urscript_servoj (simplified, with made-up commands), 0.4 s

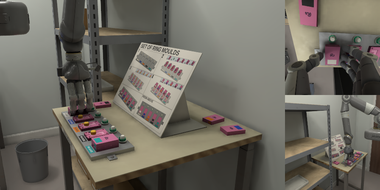R joints -27 53 5 136 37 -11 89, 325 155 46, 0 -3 -100, 0 -100 3, 55, tips 0 -41 175, 30 38 178, 0 38 177, -30 39 178. Torso joints 982. Base. Camera 95 -827 376, 45 85 -28, 89 -46 0
servoj([-0.4682, 0.9327, 0.0792, 2.3678, 0.6392, -0.1971, 1.5571])
rq_move(162)
set_thumb([0.000, -0.041, 0.175])
set_index([0.030, 0.038, 0.178])
set_middle([0.000, 0.038, 0.177])
set_ring([-0.030, 0.039, 0.178])
set_torso([0.982])
set_base([0.000, 0.000, 0.0000])

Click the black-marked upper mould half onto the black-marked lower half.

servoj([-0.5030, 0.8666, 0.0511, 2.3956, 0.6260, -0.1461, 1.5184])
rq_move(160)
set_base([0.000, 0.000, 0.0001])
